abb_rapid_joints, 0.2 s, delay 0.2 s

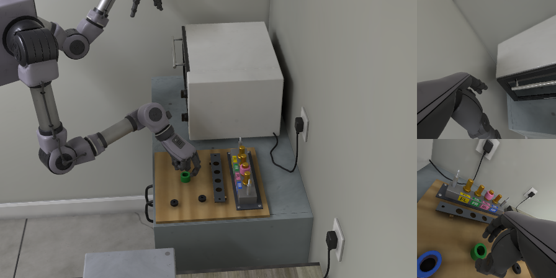R joints -6 8 106 -25 -82 62, 402 -397 45, 0 0 -100, 50 -87 0, 43, tips 15 18 124, 23 76 125, 5 76 125, -11 40 66, -27 37 60. L joints 44 -13 97 -14 -103 -2, 616 192 327, 0 0 -100, -100 0 0, 96, tips 15 12 123, 26 -105 124, 5 -106 125, -16 -106 122, -40 -102 103. Torso joints 697. Base. Camera -442 -1766 1354, 45 66 -59, 82 -57 0
T_ROB_R: MoveAbsJ [-6.5,7.7,106.4,-24.7,-81.8,61.7], vmax, fine, tool0;
T_ROB_R: g_MoveTo 42.8;
T_ROB_R: Set_thumb [14.6,17.8,124.1];
T_ROB_R: Set_index [23.1,75.6,125.2];
T_ROB_R: Set_middle [5.0,75.7,125.2];
T_ROB_R: Set_ring [-11.3,40.2,65.8];
T_ROB_R: Set_little [-27.0,37.3,59.5];
T_ROB_L: MoveAbsJ [43.6,-13.4,96.7,-13.7,-103.1,-1.6], vmax, fine, tool0;
T_ROB_L: g_MoveTo 96.0;
T_ROB_L: Set_thumb [15.0,12.0,123.1];
T_ROB_L: Set_index [25.9,-105.4,124.4];
T_ROB_L: Set_middle [5.0,-106.2,125.3];
T_ROB_L: Set_ring [-16.1,-106.3,121.7];
T_ROB_L: Set_little [-39.7,-102.0,103.2];
Set_torso [696.7];
Set_base [0.0,0.0,0.0];

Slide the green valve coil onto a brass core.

T_ROB_R: MoveAbsJ [-6.6,7.6,105.9,-24.7,-81.3,61.9], vmax, fine, tool0;
T_ROB_R: Set_thumb [14.7,17.7,124.1];
T_ROB_R: Set_index [22.9,75.4,125.2];
T_ROB_R: Set_middle [5.0,75.8,125.1];
T_ROB_R: Set_ring [-11.5,40.5,65.6];
T_ROB_R: Set_little [-27.0,37.3,59.6];
Set_base [-0.1,0.0,0.0];
